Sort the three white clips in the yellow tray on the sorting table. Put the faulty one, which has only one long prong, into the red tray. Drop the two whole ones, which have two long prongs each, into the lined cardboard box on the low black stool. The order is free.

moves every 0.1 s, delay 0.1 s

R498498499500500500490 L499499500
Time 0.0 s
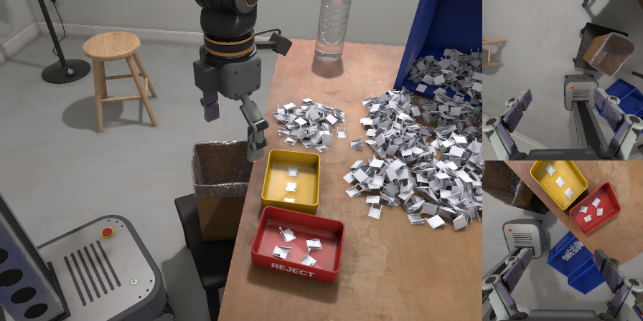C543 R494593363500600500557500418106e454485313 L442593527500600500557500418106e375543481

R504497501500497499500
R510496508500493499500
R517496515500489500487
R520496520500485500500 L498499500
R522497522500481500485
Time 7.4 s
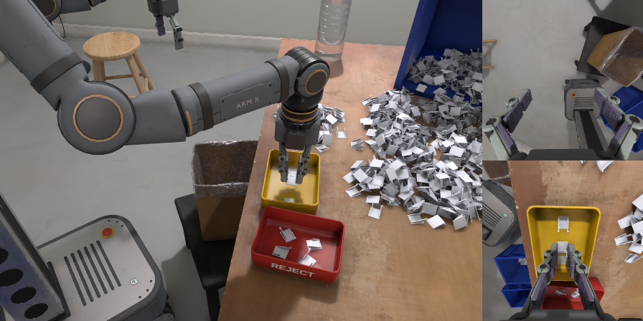C543 R523634387500600499599500483017e449574351 L442631527500600500557500418106e375581481

R499481500
hold
R499497500
hold
hold
R498498487
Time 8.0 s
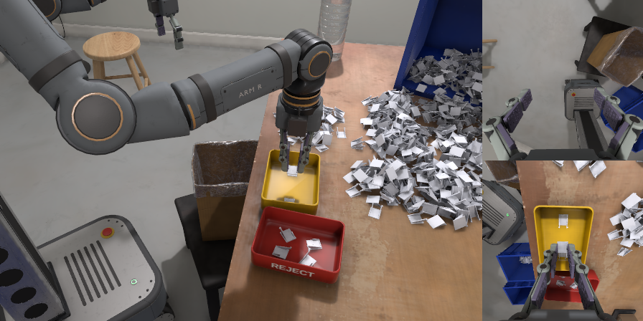C543 R523628387500600500599500483017e451572349 L442631527500600500557500418106e375581481

R498497474
R498496456 L499499500
R498495445501500500500
R497494439
R497494438
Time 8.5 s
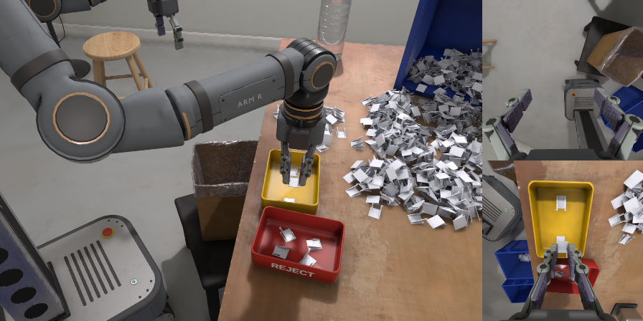C543 R523627375500600500599500483017e450567338 L442631527500600500557500418106e375581481

R497496443
R498500450
R498508462
R498516475
R497522487
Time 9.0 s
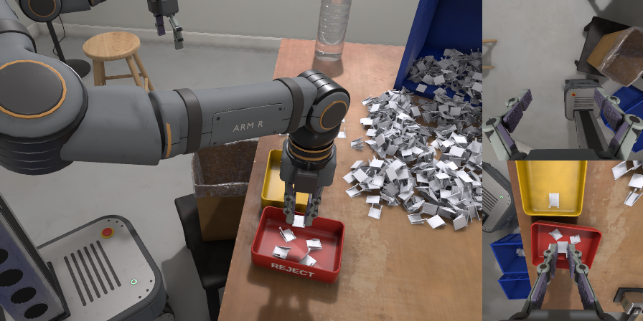C543 R523627352500600500599500483017e450550321 L442631527500600500557500418106e375581481

R498523495
R498519499
R498514500499500499510
R499507500
R499503500
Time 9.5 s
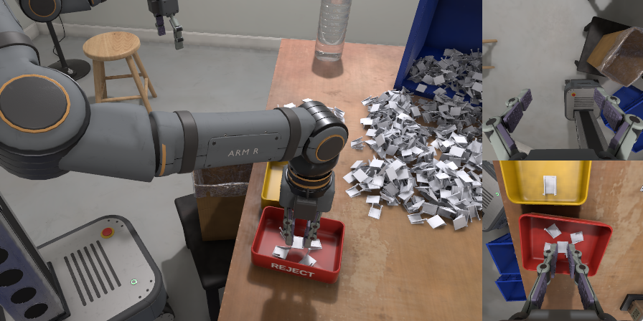C543 R522636348499600500599501483017e448556324 L442631527500600500557500418106e375581481

R499500500
hold
hold
hold
hold
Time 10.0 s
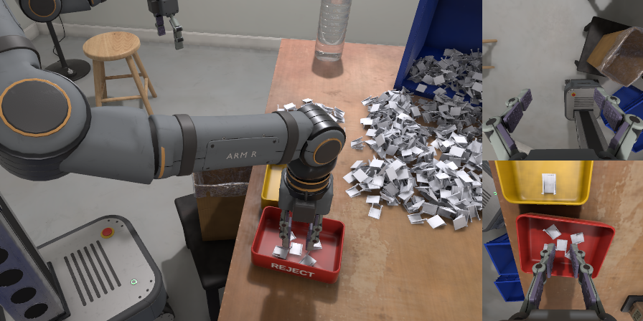C543 R522637348500600500599500483027e448557324 L442631527500600500557500418106e375581481

hold
hold
R499486500
R499474501
R499467506
R497470513500500500512
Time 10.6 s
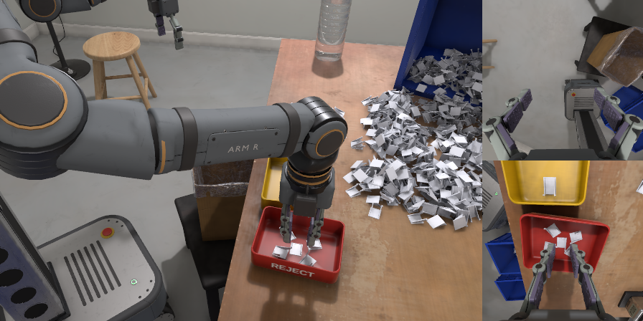C543 R522633348500600500599500483027e448554322 L442631527500600500557500418106e375581481

R497480529
R496490544
R497498555
R497502557
R497503549
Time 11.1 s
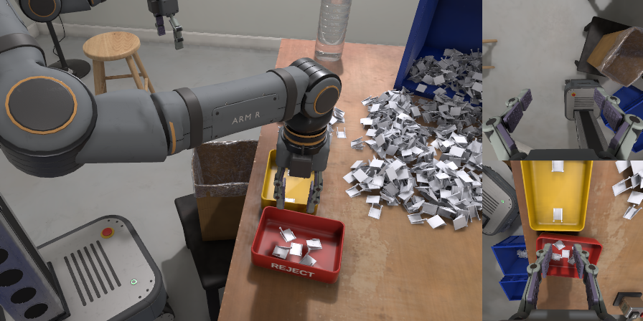C543 R522627363500600500599500483039e449557325 L442631527500600500557500418106e375581481

R497502537
R498501521
hold
hold
hold
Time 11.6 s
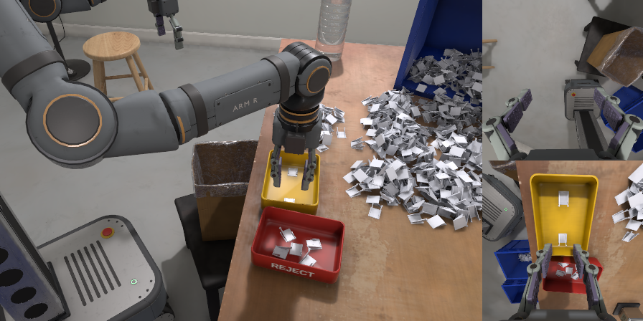C543 R521628376500600500599500483039e449567337 L442631527500600500557500418106e375581481

hold
R499509500
R499519500
R498527500
R499527500501500500500
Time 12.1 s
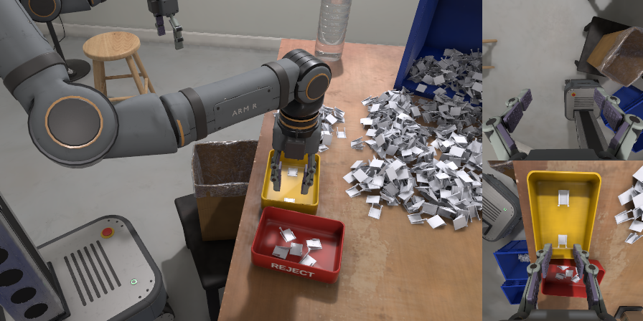C543 R521632376500600500599500483039e449568338 L442631527500600500557500418106e375581481

R498522500
R499515500
R498508500
R499504500
hold
